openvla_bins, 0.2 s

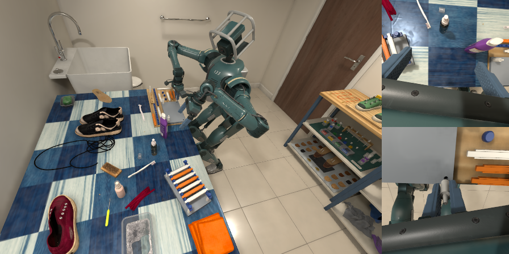R -108 -230 1356, -9 72 69, -52 -62 58, 15. L -48 -44 876, -58 62 52, -10 -69 71, 110. Base. Camera 1594, 10 -72 -69

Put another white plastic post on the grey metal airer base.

128 129 130 128 128 128 21 128 128 128 128 128 128 255 128 128 128
